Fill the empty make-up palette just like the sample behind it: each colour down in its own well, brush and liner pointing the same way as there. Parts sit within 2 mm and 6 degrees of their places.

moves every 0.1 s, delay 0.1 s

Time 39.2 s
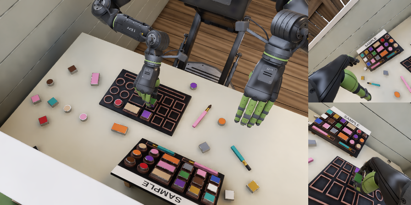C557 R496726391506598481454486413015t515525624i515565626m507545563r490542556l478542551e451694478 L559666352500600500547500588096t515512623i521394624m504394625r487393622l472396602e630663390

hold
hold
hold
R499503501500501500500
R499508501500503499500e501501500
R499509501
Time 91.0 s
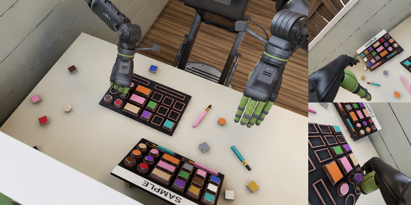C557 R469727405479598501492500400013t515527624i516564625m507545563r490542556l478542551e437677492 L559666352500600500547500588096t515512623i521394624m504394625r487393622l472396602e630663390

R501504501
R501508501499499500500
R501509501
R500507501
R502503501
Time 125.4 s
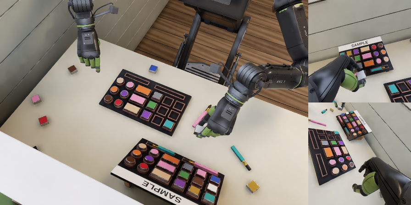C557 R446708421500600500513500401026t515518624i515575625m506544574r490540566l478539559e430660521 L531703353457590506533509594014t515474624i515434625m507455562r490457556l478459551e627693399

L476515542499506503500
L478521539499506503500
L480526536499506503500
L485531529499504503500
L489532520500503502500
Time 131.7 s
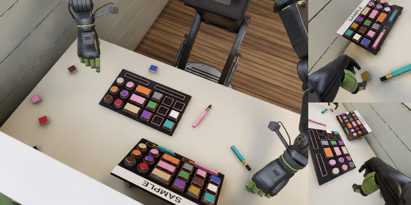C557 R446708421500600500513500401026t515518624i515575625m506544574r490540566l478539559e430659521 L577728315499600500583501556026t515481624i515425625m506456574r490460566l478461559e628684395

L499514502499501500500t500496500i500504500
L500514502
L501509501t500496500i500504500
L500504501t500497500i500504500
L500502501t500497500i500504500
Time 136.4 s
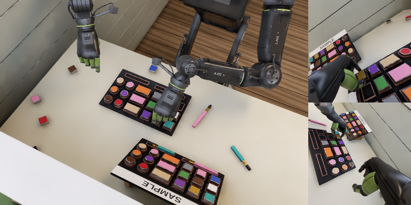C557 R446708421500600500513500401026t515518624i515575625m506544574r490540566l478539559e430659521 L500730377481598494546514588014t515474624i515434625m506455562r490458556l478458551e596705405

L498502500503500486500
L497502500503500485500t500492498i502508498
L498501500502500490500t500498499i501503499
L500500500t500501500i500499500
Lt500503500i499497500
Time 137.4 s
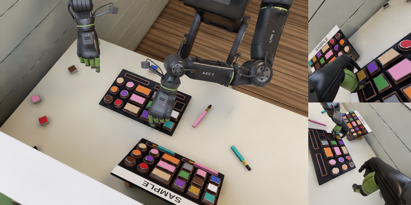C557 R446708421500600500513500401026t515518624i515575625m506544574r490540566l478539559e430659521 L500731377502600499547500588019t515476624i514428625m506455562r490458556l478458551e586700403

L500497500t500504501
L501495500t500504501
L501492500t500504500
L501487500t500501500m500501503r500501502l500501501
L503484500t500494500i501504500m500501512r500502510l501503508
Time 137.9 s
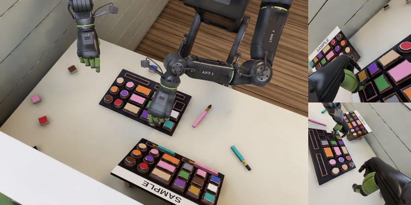C557 R446708422500600500513500401026t515518624i515575625m506544574r490540566l478539559e430659521 L499729376502600499547500588024t515480624i514428625m506455562r490458556l478458551e586699403

L512484496499502499500t500494500e509492492
L524486491498505497500t500495500
L537489485498508496500t500499500l500500502
L546492481497511495500t500496499i500503499m500499500r500500499
L551495479497512495500t500497500i500503500m500500501r500500501
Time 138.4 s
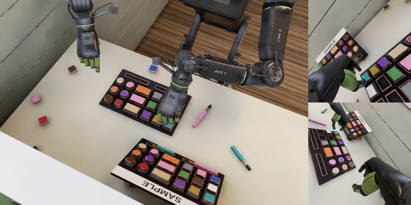C557 R446708421500600500513500401026t515518624i515575625m506544574r490540566l478539559e430660521 L511722371506600495555501584016t515475624i515432625m506456574r490460566l479461559e594696399

L551497479497512495500t500497499i500502500m500501500r500500499
L551498479496512495500t500494499i500505499m500500498r500500498l500499498e551489498
L550499480496512495500t500499500i499500500m500500499r500499500l500499500e550487501
L551501480496511496500t500496499i500503499m500500499r500500499l500500499e550488505
L551503480496511496500t500501501i500499501m500500501r500500501l500500501
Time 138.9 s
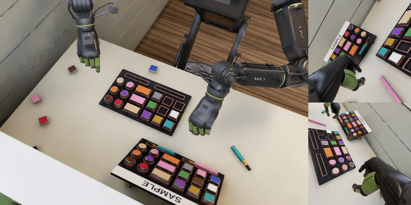C557 R446708421500600500513500401026t515518624i515575625m506544574r490540566l478539559e430659521 L538721359513598485572500569008t515469624i515435624m506457573r490459565l479460559e621691396

L551504480495512496500t500496499i501504499m500500499r500500499l500500499
L550505480495512496500t500501501i500499501m500500501r500500501l500500501
L545508482495510497500t499504501i499498501
L539510484496508498500i499497501m500500502
L529511489497506498500t500503500
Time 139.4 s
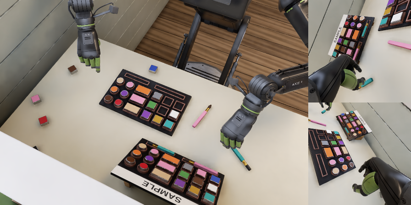C557 R446708421500600500513500401026t515518624i515575625m506544574r490540566l478539559e430660521 L564725348516595473585501553010t515470624i515435625m506457573r490460566l478461559e645685403

L519510493498504499500
L510508497
L504504499500501500500
L501502500
L500500501
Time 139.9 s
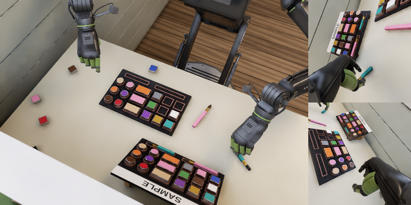C557 R446708421500600500513500401026t515518624i515575625m506544574r490540566l478539559e430660521 L571729344515594470588501548012t515472624i515434625m507457574r490460566l478461560e652683406

hold
hold
L499502498
L497506495
L497507496
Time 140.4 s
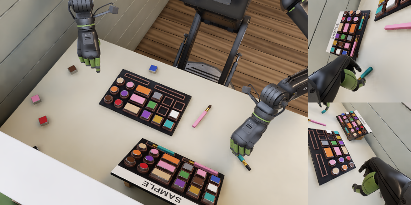C557 R446708421500600500513500401026t515518624i515575625m506544574r490540566l478539559e430660521 L570730344515594471588501548012t515472624i515434625m507457574r490460566l478461560e651683406

L499507498t500495500i500505500
L500507500
L501507500i501505500
L501504500t500496500i501506500
L500502501
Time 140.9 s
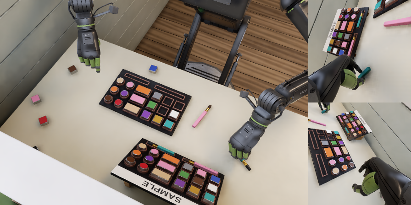C557 R446708421500600500513500401026t515518624i515575625m506544574r490540566l478539559e430660521 L570735342515594471588501548004t515467624i516439626m506457574r490460566l478461560e649685406

Lt500497500i501506500
Lt500499500i500503499
Lt500495499i501507498m500500499r500500499l501500499
L501500501t501491497i502510496m500500497r500500497l501500497
L501493501t501488496i502512496
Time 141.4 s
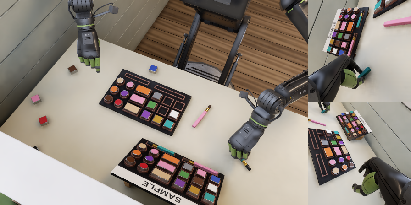C557 R446708421500600500513500401026t515518624i515575625m506544574r490540566l478539559e430660521 L570735342515594470588501548001t515466625i516442626m506457574r490460565l479461559e649685406

L500486502500501499500t501489496i502511496m500500497r500500497l501500497
L495479506499505499500t501492498i501508498m500500497r500500497l501500498
L488479513499510499500t501495499i501506499m500500497l500500498
L480481520500517499500m500500497r500499497l500500498
L474485526500522498500i501506498m500500497l500499499
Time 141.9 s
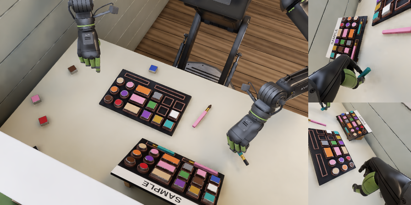C557 R446708421500600500513500401026t515518624i515575625m506544574r490540566l478539559e430660521 L566727346513594468592500538001t515466624i516443626m507457569r490460561l479461555e650683405

L472488528499525498500m500499498l500499499
L472491528499525498500e490496492
L472492528499525498500t501493498
L471493528498525498500
L472495528498525499500t501494498
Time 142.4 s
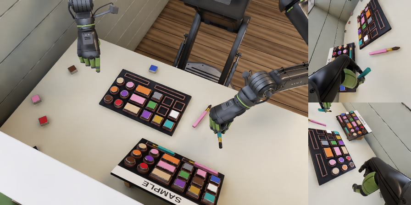C557 R446708421500600500513500401026t515518624i515575625m506544574r490540566l478539559e430659521 L550722361501593462600496493002t515466624i516443626m507456567r490459559l479460554e645681401

R501499501 L472496527499524499500
L472496527499524499500
L472496527498525499500
L472497527498525499500t501493498i501507498
L472498527498525499500t501492498i501508497m500500499r499499499
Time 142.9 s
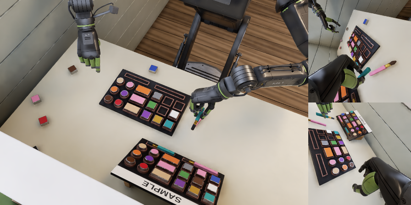C557 R446708421500600500513500401026t515518624i515575625m506544574r490540566l478539559e430659521 L534720376485591462586493449002t515466624i516443626m507456567r490459559l479460554e634683397

L473498527498524500500t501491498i501509497m500500498l500499499
L473498527497524500500t501489497i501510496m500500497r500499498l500499498
L472499527497525500500t501488496i501511496r500499498
L472499526498525501500t501489497i501510497r500499498
L473499526498524501500t501491497i501508497
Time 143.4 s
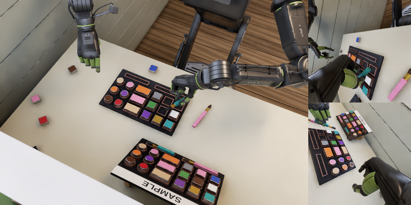C557 R446708422500600500513500401026t515518624i515575625m506544574r490540566l478539559e430659521 L518720390469590468554489417001t515465624i516443626m507455564r490458557l478459552e618686393

L473500526498524501500t502490497i502510497m500500499
L472501526498525501500t501494498i501507498
L472501526498525501500i501506498m500500501r500500501e460497501
L472501526498525501500t501495499m500500502r500501502l500500501e459496503
L472502525498524502500t501493499i501507498e458497506
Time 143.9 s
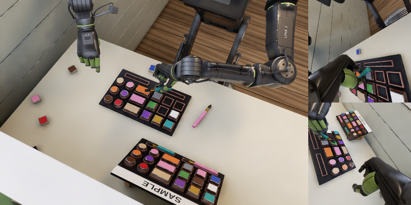C557 R446708422500600500513500401026t515518624i515575625m506544574r490540566l478539559e430659521 L502720405456588482511486402001t515465624i516443626m507455564r490457557l478459552e598686393

L472503526498524502500t501494498i501506498m500500502l501501502
L472504525498524502500r500500501
L475505523499522502500
L478506520499520502500
L483507516499515502500
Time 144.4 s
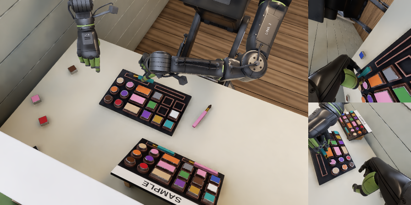C557 R446708422500600500513500401026t515518624i515575625m506544574r490540566l478539559e430659521 L487723419449586501469483407001t516465624i516443626m507455566r490458559l479460554e576685398

L489507511499510501500
L495506506499506501500
L498503503
L501501501
L501500500500500500500
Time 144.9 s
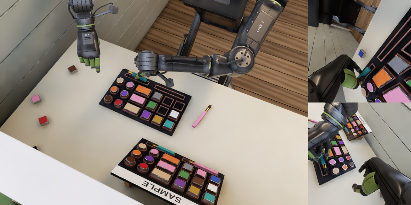C557 R446708422500600500513500401026t515518624i515575625m506544574r490540566l478539559e430659521 L482726423448585507456481412001t516465624i516443626m507455566r490458559l479460554e567684403

hold
hold
L503498501499503500500e498494498
L504498502498506500500e496491498
L504502501498506500500e495493499
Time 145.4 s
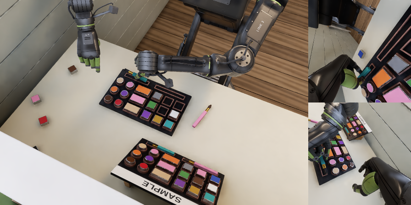C557 R446709422500600500513500401026t515518624i515575625m506544574r490540566l478539559e430659521 L482727424449586508454480414001t516465624i516443626m507455566r490458559l479460554e567684403

L503507501499504499500e496496501
L502508501e497497501
L501506501501500500500e499497500
L502504501504494499500e502499498
L503503501507489497500e503502498
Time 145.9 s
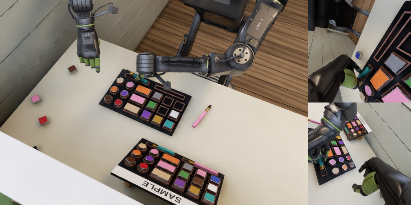C557 R446708422500600500513500401026t515518624i515575625m506544574r490540566l478539559e430659521 L483730424450586510450480416001t516466624i516443626m507455566r490458559l479460554e566681403

L503502498509494494500e493497503
L503502495509502491500
L501500497507505491500e475491514
L500500499503505493500t501496499i501504499
L501498499501503496500t500499500i500501500
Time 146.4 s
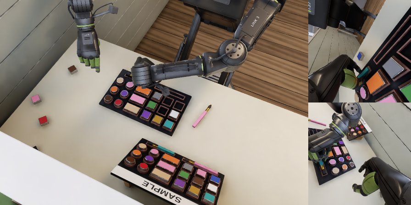C557 R446709422500600500513500401026t515518624i515575625m506544574r490540566l478539559e430659521 L483732423462590520452499412002t515466624i516443626m507455566r490458559l479460554e560679405

L501498500t500501500i500499500
Lt500503500i499497500
L501499501t500504500i499496500
hold
Lt501501500i500496500m500500502r500500502l500500502
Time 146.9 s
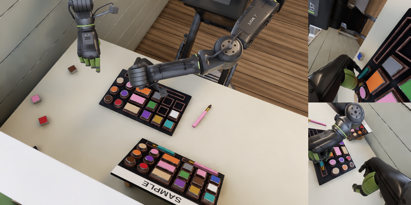C557 R446708421500600500513500401026t515518624i515575625m506544574r490540566l478539559e430659521 L483732423464591521450500413007t514469624i515439626m507455566r490458559l479460554e557678408

Lt501500500r500502503l500500503
L501495501r500502504
L502491501m500500502r500502503
L502486501r500500502l500500502
L502484501499499500500t500506500i500495499m499500502r500500502e501489495
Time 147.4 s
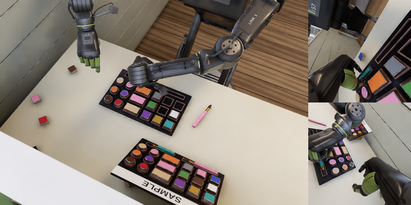C557 R446708422500600500513500401026t515518624i515575625m506544574r490540566l478539559e430660521 L483730423464591521450500413009t515470624i516436626m507455569r490460563l478460557e557677407

L503484502499493499500t500511500i500489499m499500502r500500502e508489490
L505487505499486497500m500500502r500500502l500501501
L508490509499479495500i499494500m500500502
L509492511498474494500m500501503
L509495511499472493500l501500501e525497485
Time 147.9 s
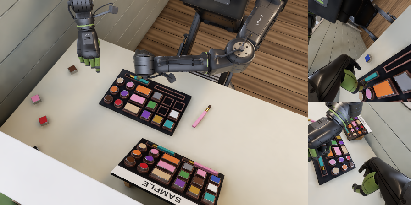C557 R446708422500600500513500401026t515518624i515575625m506544574r490540566l478539559e430659521 L485723425466593510473500404025t515480624i515425625m506456572r490460566l478461559e564674401

L508496511500471493500
L508498511501471493500
L508498510501471493500
L509500510502471493500
L508500510503471494500e513489493
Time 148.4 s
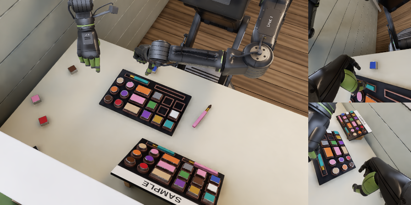C557 R446708422500600500513500401026t515518624i515575625m506544574r490540566l478539559e430660521 L490722430478597494526500403025t515481624i515425625m506457574r490460566l479460560e576672394

L508500509503471494500
L508501509504471494500
L508503509505472494500
L508503509505472495500
L508504508505474496500
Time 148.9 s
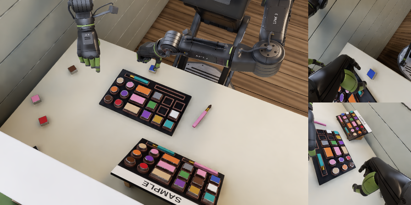C557 R446708422500600500513500401026t515518624i515575625m506544574r490540566l478539559e430659521 L494724435493600493571500430025t515481624i515425625m506457574r490460566l479460560e582666391

L507505507505477497500e504495498
L505506505505481498500
L504506504503487498500
L503505503502493499500
L502504502501497500500
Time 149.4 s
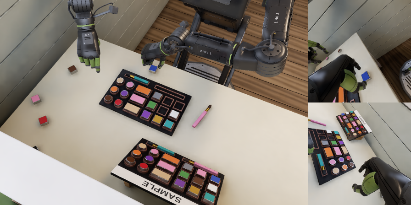C557 R446708422500600500513500401026t515518624i515575625m506544574r490540566l478539559e430660521 L497727438499600500591500458025t515481624i515425625m506457574r490460566l479460560e584665390

hold
hold
hold
L501507500500499499500
L501514500t500495500i500504500
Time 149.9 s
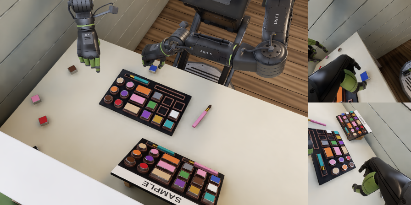C557 R446708422500600500513500401026t515518624i515575625m506544574r490540566l478539559e430660521 L497728438499600500591501460025t515481624i515425625m506457574r490460566l479460560e584666390

L501514500
L501509500i500504500
L502505500t500497500i500504500
L502502500t500497500i500504500
L501500500t500497500i500504500
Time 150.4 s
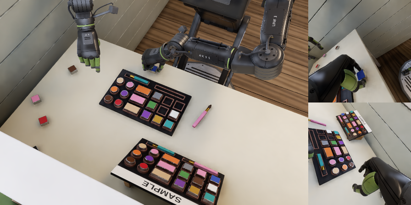C557 R446708422500600500513500401026t515518624i515575625m506544574r490540566l478539559e430660521 L497734438500600500592500460017t515475624i515430625m506457574r490460566l479460560e584669391

Lt500497500i500504500
Lt499500500i500501500
L501498501t500496499i501504499m500500499r500500499l500500499
L501492501t500491498i501509498m500500497r500500497l500500497
L502484499t501489497i501510497
L505477494500500501500m500500497r500500497
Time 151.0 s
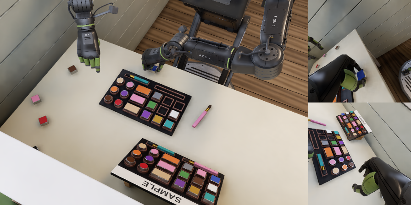C557 R446708422500600500513500401026t515518624i515575625m506544574r490540566l478539559e430660521 L497733438500600500592500460014t515474624i516432625m506457573r490460565l479460558e583669391

L509474487499500502500t501489498i501510498m500500497r500500497l501500498e514482494
L516474474499501503500m500500497r500500497l501499498e526480492
L523478461498502505500i501511498m500500497r500500497l501499498
L527485454498502506500m500500497r500500497l500500498
L528491452498502506500
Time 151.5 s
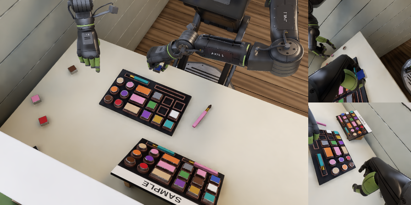C557 R446708422500600500513500401026t515518624i515575625m506544574r490540566l478539559e430659521 L503721427495600498591504459013t515473624i515432625m506456568r490460561l479460555e595661387

L528497452498502505500m500500497r500499497l500500498
L527501453498502505500
L525506457498502505500
L522510463498502504500m500499498r499499499l500499499
L516512473498502503500
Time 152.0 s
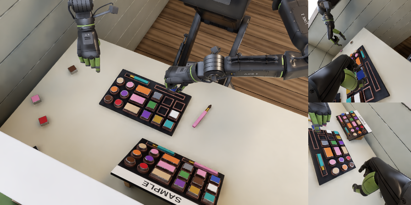C557 R446708422500600500513500401026t515518624i515575625m506544574r490540566l478539559e430659521 L516720401485599495589512456013t515473624i515433625m506456564r491459557l479460552e618664388

L510512483499501502500
L505509492m500499500r500498499l500499499
L503505498
Le500499500
L501500501
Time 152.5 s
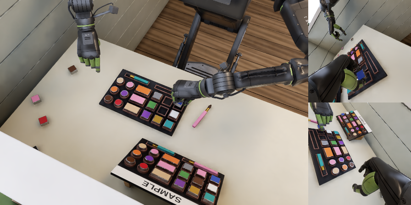C557 R446708421500600500513500401026t515518624i515575625m506544574r490540566l478539559e430659521 L520726392481598494588514454014t515473624i515433625m506455563r490458556l478458551e623669389

hold
hold
L501503500499501500500
L502507500
L502508500499501501500
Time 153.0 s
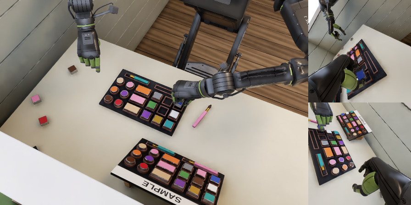C557 R446708422500600500513500401026t515518624i515575625m506544574r490540566l478539559e430659521 L520727392482598494588513454014t515473624i515433625m506455563r490457556l478458551e623669389

L502506500
L503503501
L505501502501500499500
L504501502502500495500
L501501501504500490500
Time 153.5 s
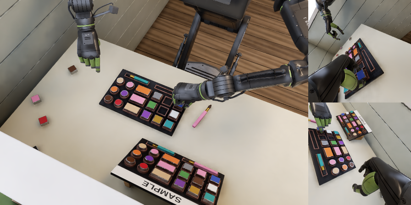C557 R446708421500600500513500401026t515518624i515575625m506544574r490540566l478539559e430659521 L522730392481598494587514453014t515473624i515433625m506455563r490457556l478458551e624671390

L499502499506500486500
L498502499507500486500t501493498i502509498
L498501500505500491500t500498499i500503499e480493496
L499499501t500501500i500499500
Lt500503500i500497500
